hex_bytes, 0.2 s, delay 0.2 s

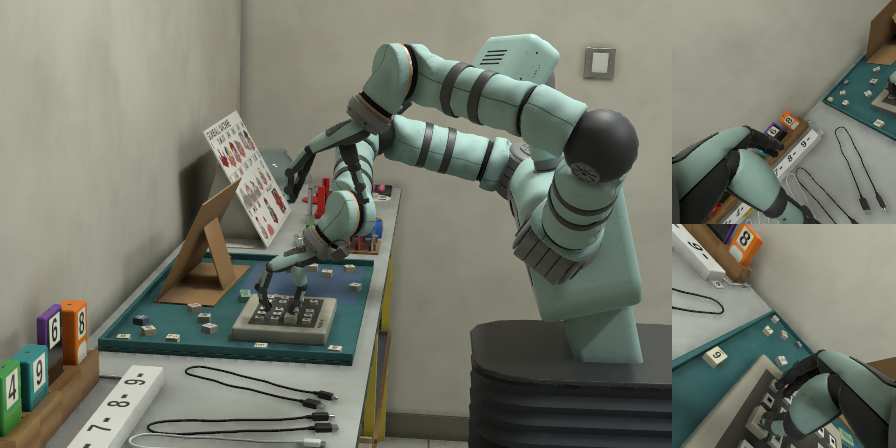R -78 554 1836, -9 100 1, -99 -9 12, 29, tips 13 19 104, 18 61 106, 3 61 105. L -2 301 1535, 0 100 0, 100 0 -9, 81, tips 13 10 103, 18 -89 104, 3 -90 105. Base. Camera 616, 1 22 98, 100 -3 0

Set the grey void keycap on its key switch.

6AA82C7E68157FF7E08DE7FF82D8008008008008008008008008147F7800800800000800800800800800800800800800800800800
